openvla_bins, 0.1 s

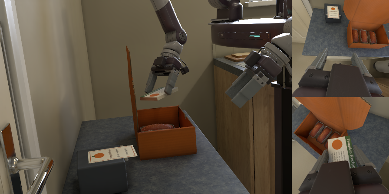R 43 -23 1257, -31 89 -33, -74 -1 67, 79. L 226 -1 900, -65 73 20, 4 -23 97, 78. Base. Camera 398, -9 -97 -23

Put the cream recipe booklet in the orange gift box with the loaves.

130 132 114 133 146 135 200 128 128 128 128 128 128 211 128 128 128
